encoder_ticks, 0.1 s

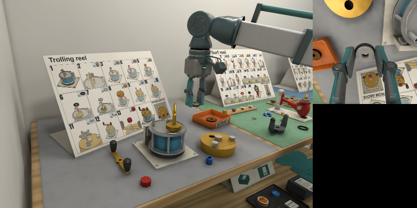R joints 58 100 124 124 0 -100 32, 416 -593 135, 0 0 -100, 100 -1 0, 32. Torso joints 566. Base. Camera 846 -104 336, -48 -82 -32, -87 50 3
2711,3191,124,124,2047,907,2412,32,566,0,0,2048

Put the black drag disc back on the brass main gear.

2665,3220,130,130,2048,876,2459,23,566,0,0,2048
